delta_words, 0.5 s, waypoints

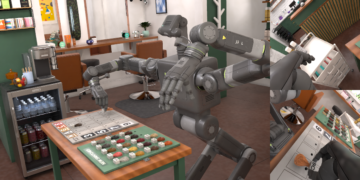R -224 530 1635, 0 100 0, 53 0 -85, 10, tips 15 29 124, 15 62 125, 7 45 63, -10 43 56, -22 42 50. L 111 281 890, 0 100 0, 85 0 53, 96, tips 15 12 123, 21 -106 124, 4 -106 125, -13 -107 122, -28 -104 102. Base. Camera 1430, -2 26 97, 100 8 0

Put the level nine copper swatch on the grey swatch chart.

R right 1 down 17 away 4 tipaway 0 close 10t502517495i503484495m500500500r500499500l501500500 L right 0 tipaway 0
